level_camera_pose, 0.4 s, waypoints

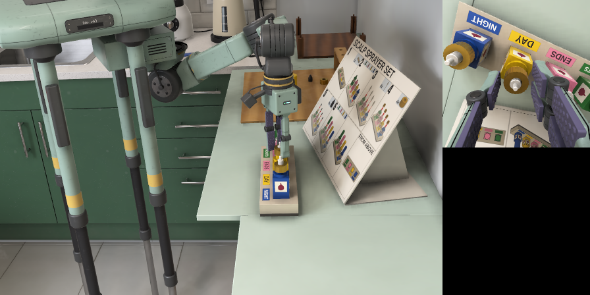R 96 564 1137, 0 100 0, -32 0 95, 37. Base. Camera 1585, -3 44 90, 100 7 0
R524641534500600500468500595037 B500500500

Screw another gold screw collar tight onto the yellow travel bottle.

R524641534500600500439500579000
